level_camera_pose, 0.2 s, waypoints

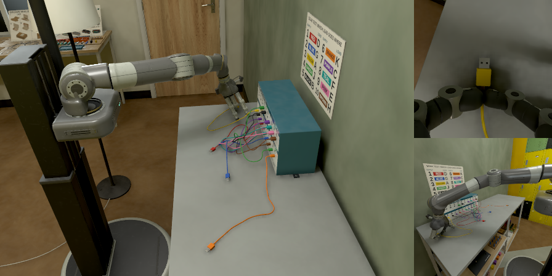R 100 871 1597, 25 97 6, 36 -3 -93, 0, tips 0 -11 158, 30 114 165, 0 9 161, -30 111 168. Base. Camera 893, -3 55 83, 100 5 0
R525718649525597506536497407000t500500500i500500500m500500500r500500500 B500500500

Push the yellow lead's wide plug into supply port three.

R525717649t500507495i500492505m500487492r500498501
